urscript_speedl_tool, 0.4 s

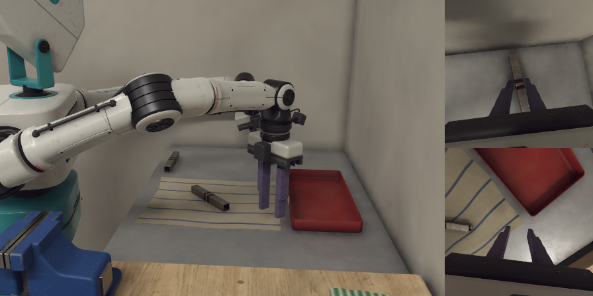R 113 447 973, 0 100 0, 59 1 -81, 44. L 158 482 1496, 35 91 23, 94 -32 -13, 32. Base. Camera 505, 0 30 95, 100 0 0

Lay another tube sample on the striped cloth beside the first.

speedl(in_tool([0.000, 0.000, 0.000, 0.00, 0.00, 0.00]), a=5) # right
rq_move(168) # right
speedl(in_tool([0.006, -0.074, -0.013, 0.47, 0.00, 0.00]), a=5) # left
rq_move(191) # left
set_base([0.000, 0.000, 0.000])
